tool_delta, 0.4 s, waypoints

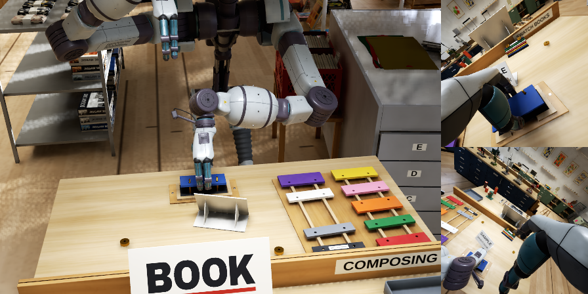R -160 525 1510, 0 100 0, 17 0 -99, 119, tips 21 -14 152, 30 130 154, 6 130 155. L -77 967 1460, 0 100 0, -11 0 99, 55, tips 22 -19 153, 30 -94 155, 6 -95 155. Base. Camera 1022, -1 50 86, 100 2 0

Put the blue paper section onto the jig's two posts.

L500500504500500500485t500485498i500509499m500505499 B500500500
